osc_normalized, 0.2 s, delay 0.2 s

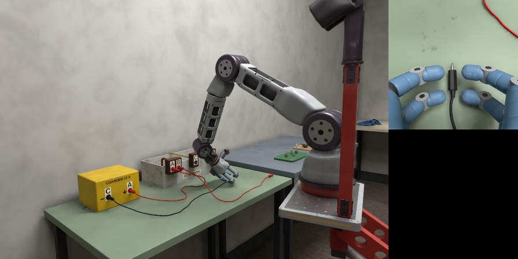R 701 -273 19, -27 -64 -72, -92 40 -2, 20, tips 18 -18 131, 18 18 131, -18 18 131, -18 -18 131. Base. Camera 127 1049 481, 50 -85 -15, -86 -50 -3

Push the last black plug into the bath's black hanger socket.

[0.000, 0.000, 0.000, 0.000, 0.000, 0.000, 0.75, 0.000, 0.019, 0.000, 0.000, -0.022, -0.001, 0.000, -0.025, 0.001, 0.000, 0.026, 0.000, 0.000, 0.000, 0.000]
